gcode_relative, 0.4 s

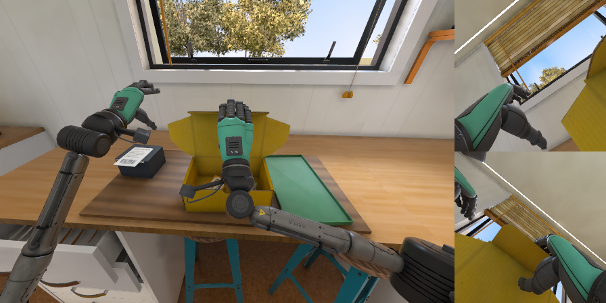R 578 -2 241, 100 -1 -4, 4 7 100, 55, tips 15 12 124, 21 83 126, 4 82 125, -13 83 122, -27 85 109. L 661 222 250, 87 -15 -47, -46 7 -88, 96, tips 15 8 124, 21 -102 125, 4 -103 125, -13 -103 122, -27 -99 105. Base. Head 0 22. Camera 159 0 399, 86 0 -51, 0 -100 0

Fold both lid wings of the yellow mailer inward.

T1 G91 G1 X-17.1 Y0.2 Z-24.7 A0.0 B10.9 C-0.7 S55.3
T2 G91 G1 X0.0 Y0.0 Z0.0 A0.0 B0.0 C0.0 S96.0
